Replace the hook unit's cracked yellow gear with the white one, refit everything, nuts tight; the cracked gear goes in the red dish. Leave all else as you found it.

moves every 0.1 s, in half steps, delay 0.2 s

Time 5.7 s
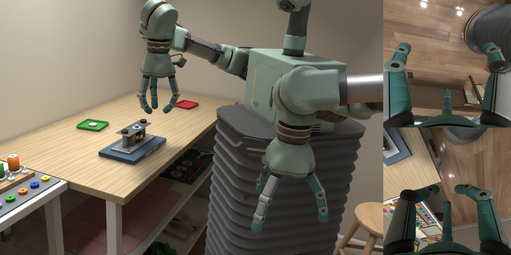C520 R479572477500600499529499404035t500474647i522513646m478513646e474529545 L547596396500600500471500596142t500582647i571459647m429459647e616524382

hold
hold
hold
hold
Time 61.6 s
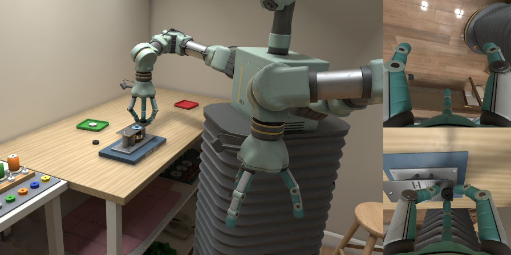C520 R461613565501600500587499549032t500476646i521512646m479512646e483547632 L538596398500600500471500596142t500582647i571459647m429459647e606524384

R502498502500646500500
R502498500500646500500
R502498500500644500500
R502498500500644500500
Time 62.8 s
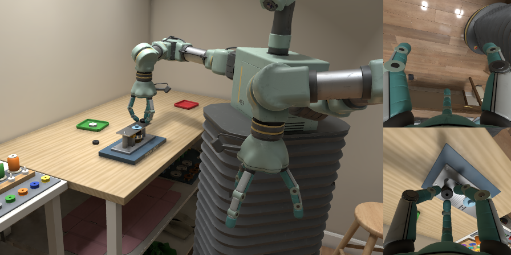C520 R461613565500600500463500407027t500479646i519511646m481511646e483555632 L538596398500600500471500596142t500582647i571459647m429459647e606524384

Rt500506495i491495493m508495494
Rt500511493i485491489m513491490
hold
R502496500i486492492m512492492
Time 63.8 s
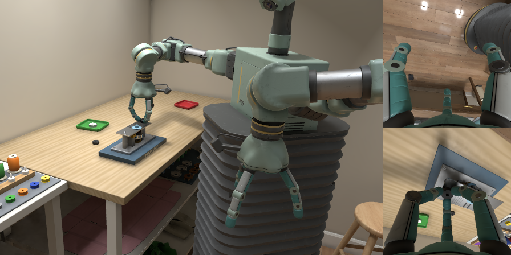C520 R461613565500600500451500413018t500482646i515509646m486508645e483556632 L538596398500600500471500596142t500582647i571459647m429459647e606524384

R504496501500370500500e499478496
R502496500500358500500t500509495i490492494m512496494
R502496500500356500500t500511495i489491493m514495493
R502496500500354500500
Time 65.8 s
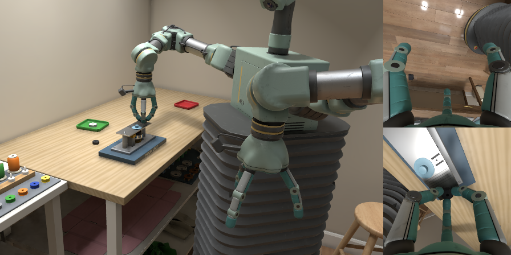C520 R461613565500600501480499598018t500483646i515509646m485508645e483543631 L538596398500600500471500596142t500582647i571459647m429459647e606524384

R500496500500356500500
R500496500500356500500
R500496500500356500500
R500496500500362500500
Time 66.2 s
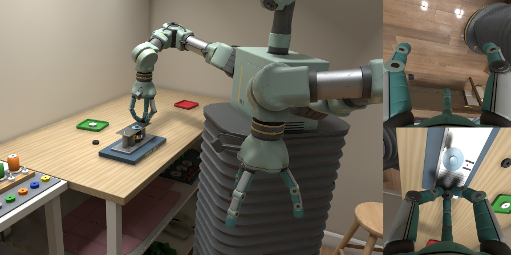C520 R461613565500600501414500551018t500483645i515509646m485508645e483540630 L538596398500600500471500596142t500582647i571459647m429459647e606524384

R500496500500396500500
R502496500500438500500t500508496i491492495m510496495e499488494
R502496498500472500500t500503499i497497499m504499499
R502496498500494500500t500499500i500501500m499500500
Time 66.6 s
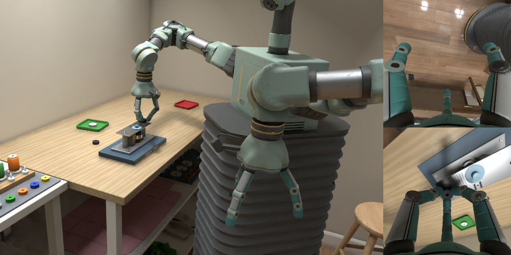C520 R461613566500600500402500481018t500483646i515508646m485508645e484538630 L538596398500600500471500596142t500582647i571459647m429459647e606524384

R502496498500540500500t500498500i502501500m498501500
R502496500500588500500t500497500i503502500m498502500
R502498500500626500500i503501500m498502500
R502498502500640500500
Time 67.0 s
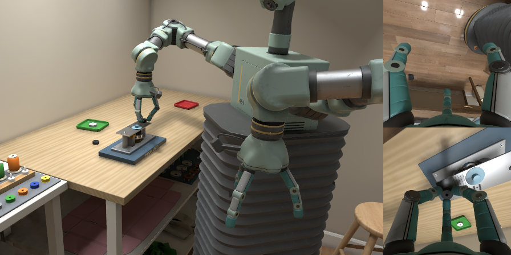C520 R461612565500600500401500485023t500480646i516509646m483509646e483537630 L538596398500600500471500596142t500582647i571459647m429459647e606524384

R502500502500644500500t500498500i502501500e498514502
R502498502500646500500t500499500
R502498502500646500500t500499500m499501500
R502498500500646500500t500499500i501501500m498501500
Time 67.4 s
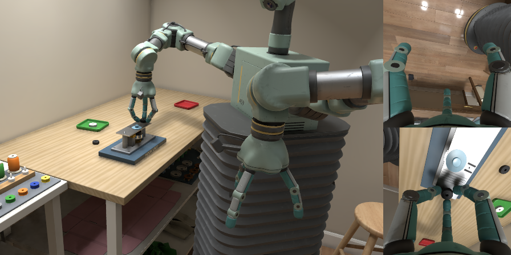C520 R461612565500600501420500560028t500478646i519511646m481511646e483540630 L538596398500600500471500596142t500582647i571459647m429459647e606524384

R502498502500644502500t500498500
R502498502500644502500
R502498502500644502500i501501500m499501500e498512500
R502498500500646500500
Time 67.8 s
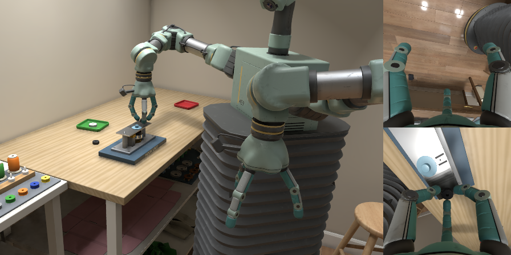C520 R461612565500600500491500600031t500476646i520512646m480511646e483542631 L538596398500600500471500596142t500582647i571459647m429459647e606524384

R502498500500646500500
R502498500500646500500
R502498502500644500500
R502498502500644500500
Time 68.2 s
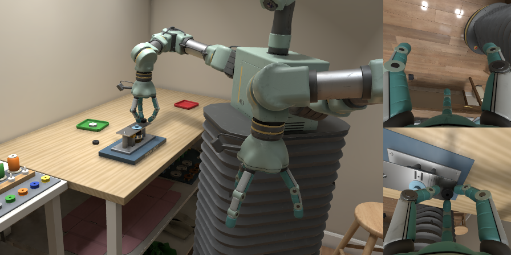C520 R461612565500600500568499573032t500476646i521512646m479512646e483545631 L538596398500600500471500596142t500582647i571459647m429459647e606524384

R502498502500644500500e498514500
R502498500500646500500
R502498500500646502500
R502498500500646500500
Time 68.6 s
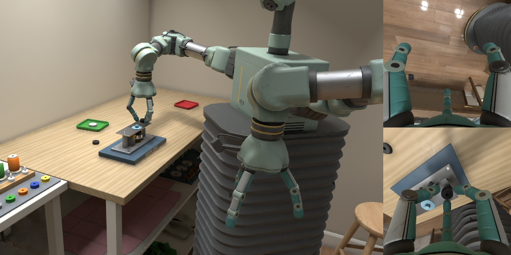C520 R461612565501600500600499499033t500476646i521512646m479512646e483548632 L538596398500600500471500596142t500582647i571459647m429459647e606524384

R502498502500644500500
R502498502500644500500e498516500
R502498500500644500500
R502498500500646500500
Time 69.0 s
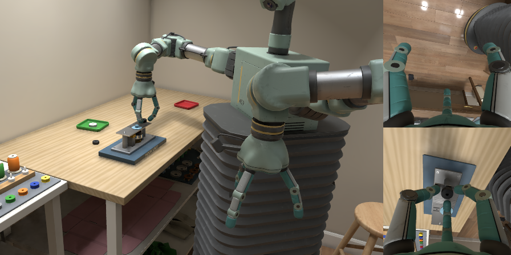C520 R461612565500600500566500425033t500476646i521512646m479512646e483551632 L538596398500600500471500596142t500582647i571459647m429459647e606524384

R502498500500646500500
R502498500500638500500t500503500i497498500m503498500e498514500
R502498502500604500500t500511500i491494500m510494500
R502498502500566500500
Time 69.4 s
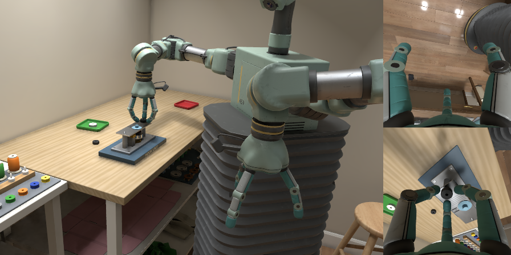C520 R461612565500600500488500401033t500476646i521512646m479512646e483554632 L538596398500600500471500596142t500582647i571459647m429459647e606524384

Rt500510500i490494500m510495500
R502498500t500501498i498499498m503498497
R502500500500502500500t500506495i491496493m508494493
Rt500511492i485492489m514490489
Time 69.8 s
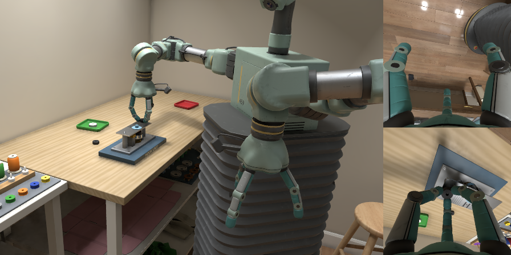C520 R461612565500600500451500413020t500482648i516509648m485510648e483555632 L538596398500600500471500596142t500582647i571459647m429459647e606524384

R502498500t500507496i491495494m509493494
Ri491496496m508495496
R504494501500476500500
R504496501500430500500
